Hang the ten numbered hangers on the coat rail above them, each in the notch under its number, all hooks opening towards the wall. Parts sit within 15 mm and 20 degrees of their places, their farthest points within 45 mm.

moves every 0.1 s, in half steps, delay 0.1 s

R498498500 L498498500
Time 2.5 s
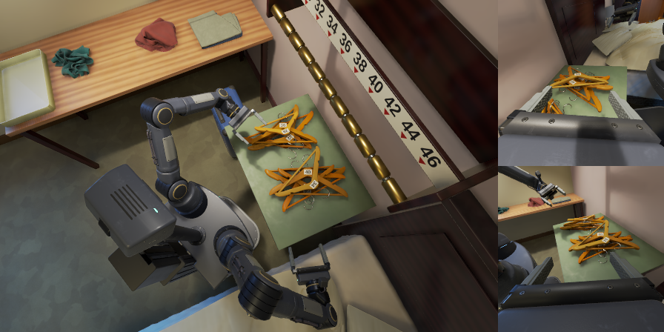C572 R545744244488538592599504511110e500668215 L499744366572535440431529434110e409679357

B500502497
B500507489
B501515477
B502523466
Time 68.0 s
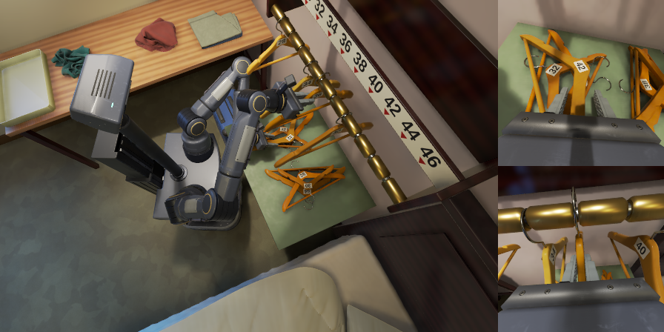C572 R544667359581546535540500408013e471674273 L524795381579559516529485406050e481719437

R500516498
R498514498 L500504500500500500460
R496508499 L498498498
R498502498
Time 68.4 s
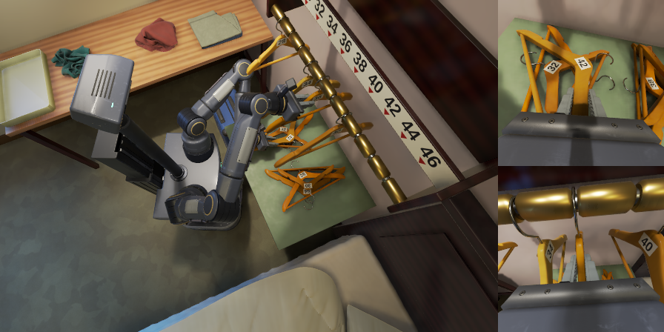C572 R545670360581546535540500408013e471675272 L525799381579559516530485406028e481722437

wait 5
R498498498500500500500
hold
hold
hold
R496498497500500500530 L496474497498504500500
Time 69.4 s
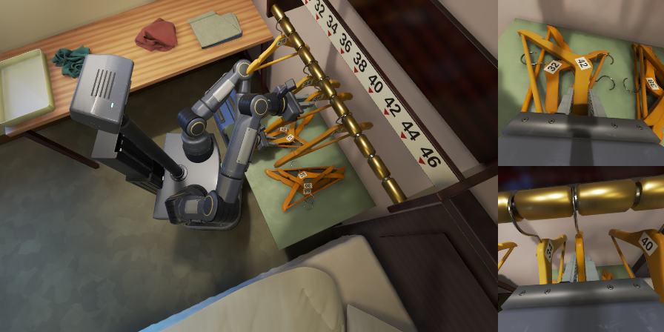C572 R545671360582546535540500408013e471675272 L525799381579559516530486406027e482723437

L495448495498508500500
L493420495498510498500
L491408491498514498500
L490412488494522497500
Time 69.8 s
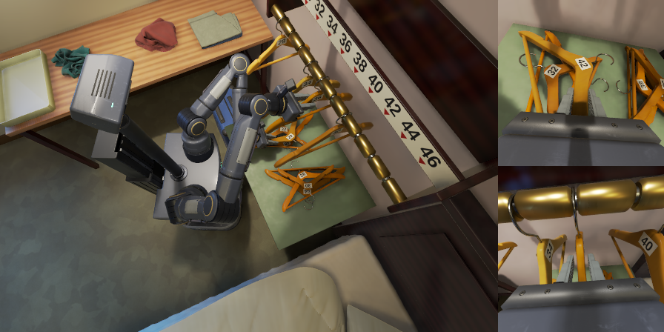C572 R545671360582546535540500408033e471675271 L524790380580559512526484405027e476713439

R494498497 L488424484492532497500
R477498491500500502500 L488446484490536497500
R455496479500498502500 L488462482490538497500
R431492464498494498500 L488472482490538497500
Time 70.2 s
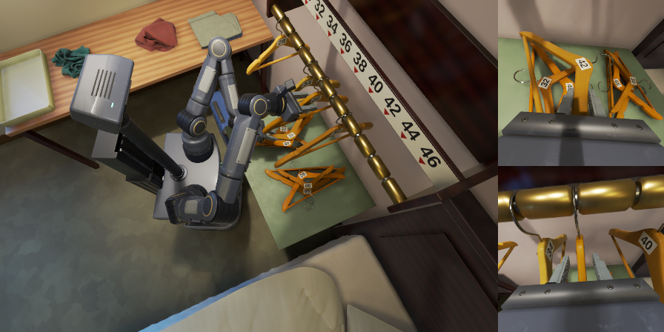C572 R543671359581546535540500408043e471674271 L522775378581558492506478403027e457694442

R416488451495488491500 L487474480490540497500
R419488446492480485500 L487476480490538497500
R427494447488474482500 L486476482490538497500
R436506450487470480500e428500413 L486474484490538497500
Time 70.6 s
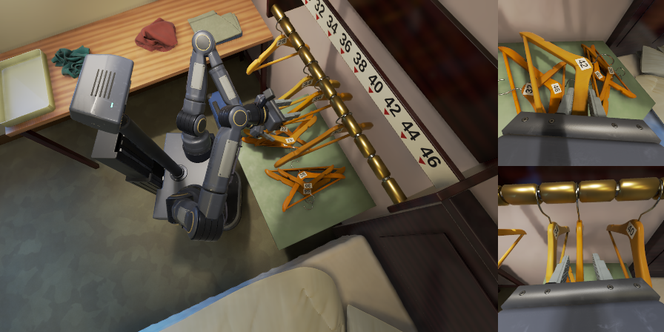C572 R528669351581543540547495412043e459670256 L520770374576556466479471407027e441691446

R444516455487470480500e437510418 L484474484490538497500
R451530459487470478500e453522420 L484474484490538497500
R457538463487470478500 L484474484490538497500
R462546466487470478500 L484474484490538497500
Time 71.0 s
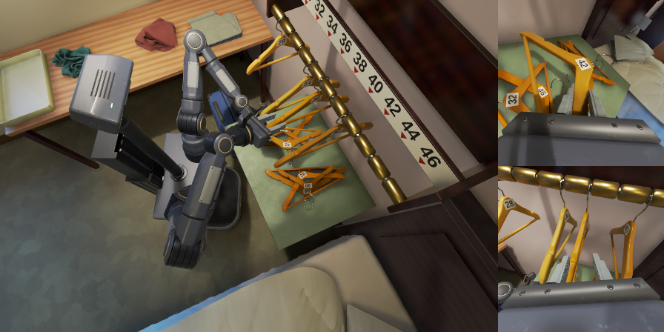C572 R517672342577535553562479424043e446671239 L517765371563551442454466418027e432695451

R466550467489470480494 L482474483490540497500
R470554469489470480500 L482474485490538499500
R470558469489470478500 L482474485488538498500
R470558471489470478500 L482474485488538496500
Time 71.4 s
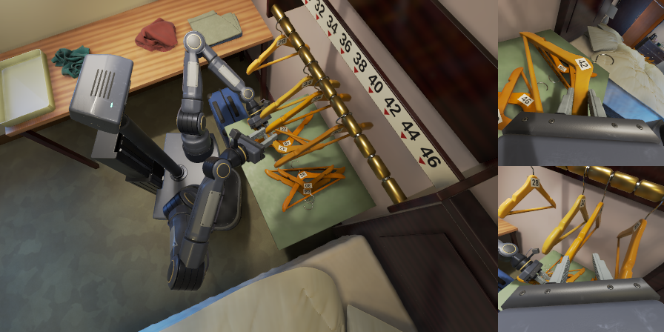C572 R510682335569530566572463441043e448684224 L514761368545546423433461437027e431700455

R471560476487470478500 L482474487488538496500
R475560478487470478500 L482472487488540496500
R479560481487470480500 L482474487490538499500
R480562485487470480500 L479474489490538499500e538534505
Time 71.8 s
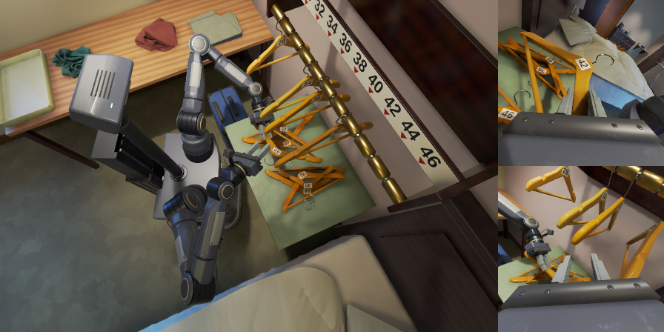C572 R505695330559526577575447461037e453703212 L511755365522539411418458462027e435706457

R482562487487470478500 L479474489488538496500
R483562489487470478500 L479472491488538496500
R487564492487470478500 L479472491488538496500
R489564494487470478500 L481474491488538498500
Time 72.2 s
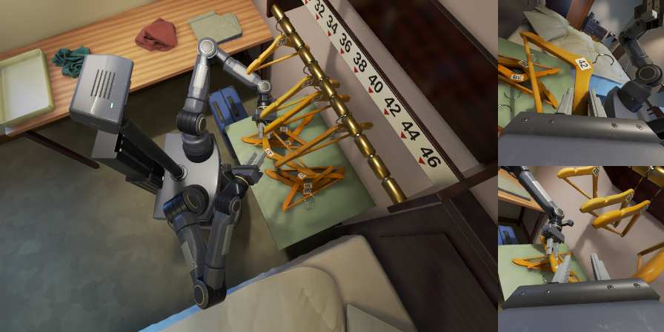C572 R501708327545525586572433482037e458724207 L507751363497532405410457489027e443713458

R490564497487470478500 L481476493488538498500
R492562499487470478500 L483476493490534499500e548526489
R494562501487470478500 L483476493490532497500e544526488
R496560501487472480500 L486482496492526497500e538524489
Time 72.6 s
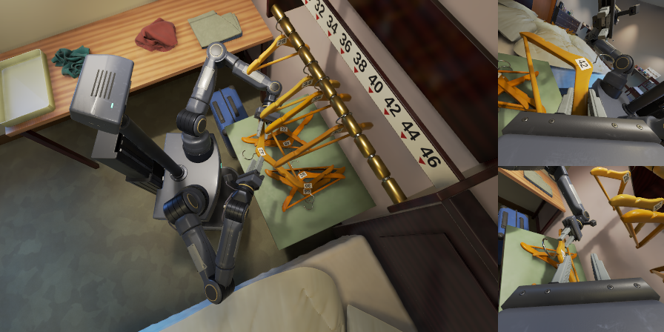C572 R500721327530527591562422502037e462744208 L503746362472526408411458516027e453717456

R497556504488474482500 L488486496494520499500
R497544504490480484500
R498530502494486489500 L496496499498502500500
R498514500497492493500
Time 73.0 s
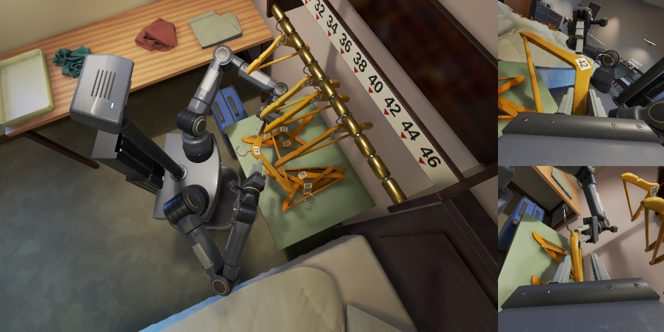C572 R499732327517531594550415519037e465757212 L501743361459523412414459530027e459720454

R498504500
hold
L498498500498500500500
R498500502
